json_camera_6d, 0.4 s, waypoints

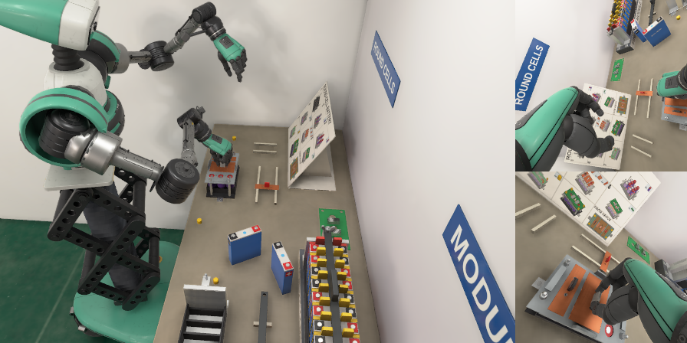R -129 -32 1399, -1 76 65, 100 7 -6, 7, tips 15 30 124, 16 59 125, 7 45 62, -10 42 56, -22 42 51. L -80 -332 1300, 18 62 76, -66 -50 57, 24, tips 15 -20 125, 15 -74 126, 7 -44 74, -10 -40 66, -21 -39 59. Base. Camera 1785, 1 -76 -65
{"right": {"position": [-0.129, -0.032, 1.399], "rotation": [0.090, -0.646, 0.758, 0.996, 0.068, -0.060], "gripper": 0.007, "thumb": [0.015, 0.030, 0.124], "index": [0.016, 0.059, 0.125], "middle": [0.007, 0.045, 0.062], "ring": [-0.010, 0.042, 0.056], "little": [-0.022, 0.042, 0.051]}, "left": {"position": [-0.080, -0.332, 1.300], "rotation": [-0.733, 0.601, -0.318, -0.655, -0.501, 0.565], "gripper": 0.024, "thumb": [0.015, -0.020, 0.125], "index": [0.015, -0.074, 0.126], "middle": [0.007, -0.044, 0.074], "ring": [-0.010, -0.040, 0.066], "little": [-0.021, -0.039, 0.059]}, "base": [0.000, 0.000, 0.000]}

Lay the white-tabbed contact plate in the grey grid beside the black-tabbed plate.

{"right": {"position": [-0.129, -0.032, 1.400], "rotation": [0.080, -0.653, 0.753, 0.997, 0.058, -0.055], "gripper": 0.006, "thumb": [0.015, 0.029, 0.124], "index": [0.016, 0.060, 0.126], "middle": [0.007, 0.045, 0.062], "ring": [-0.010, 0.042, 0.056], "little": [-0.021, 0.040, 0.052]}, "left": {"position": [-0.080, -0.332, 1.300], "rotation": [-0.732, 0.601, -0.321, -0.657, -0.498, 0.566], "gripper": 0.024, "thumb": [0.015, -0.020, 0.125], "index": [0.015, -0.074, 0.126], "middle": [0.007, -0.043, 0.072], "ring": [-0.010, -0.041, 0.065], "little": [-0.021, -0.039, 0.059]}, "base": [-0.001, -0.001, 0.000]}
